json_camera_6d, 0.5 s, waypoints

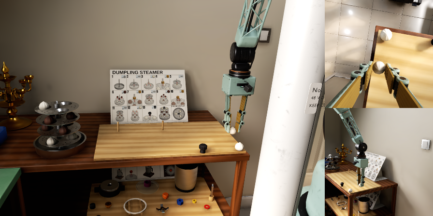R 325 86 1229, -3 94 33, -98 3 -18, 36. Camera 546, 3 -95 -32
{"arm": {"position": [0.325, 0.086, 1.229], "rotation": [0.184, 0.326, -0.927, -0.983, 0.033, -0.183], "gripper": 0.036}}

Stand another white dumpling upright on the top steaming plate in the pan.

{"arm": {"position": [0.326, 0.071, 1.223], "rotation": [0.184, 0.321, -0.929, -0.983, 0.031, -0.183], "gripper": 0.031}}
